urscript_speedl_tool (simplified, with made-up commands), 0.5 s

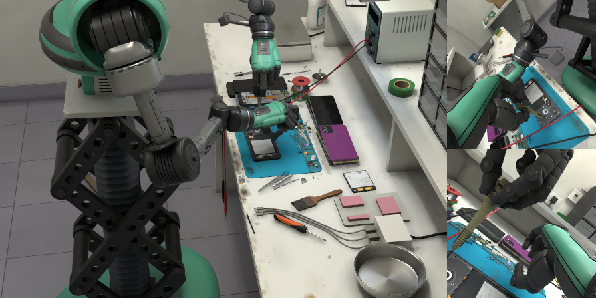R 163 1072 1591, 59 79 19, 75 -62 25, 16, tips 17 25 106, 17 68 107, 6 44 74, -10 41 66, -21 39 60. L 85 997 1670, 3 100 1, -2 -1 100, 6, tips 15 -36 124, 24 -56 125, 6 -58 125, -10 -42 58, -21 -41 53. Base. Camera 1888, -1 58 81, 100 1 0

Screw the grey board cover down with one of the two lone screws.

right: speedl(in_tool([0.000, 0.000, 0.000, 0.00, 0.00, 0.00]), a=5)
right: rq_move(213)
right: set_thumb([0.000, 0.000, 0.000])
right: set_index([0.000, 0.000, 0.000])
right: set_middle([0.000, 0.000, 0.000])
right: set_ring([0.000, 0.000, 0.000])
right: set_little([0.000, 0.000, 0.000])
left: speedl(in_tool([0.000, 0.000, 0.000, 0.00, 0.00, 0.00]), a=5)
left: rq_move(255)
left: set_thumb([0.002, -0.001, 0.000])
left: set_index([0.000, 0.000, 0.000])
left: set_middle([0.001, 0.000, 0.002])
left: set_ring([0.000, 0.000, 0.000])
left: set_little([-0.001, -0.002, -0.002])
set_base([0.000, 0.000, 0.000])
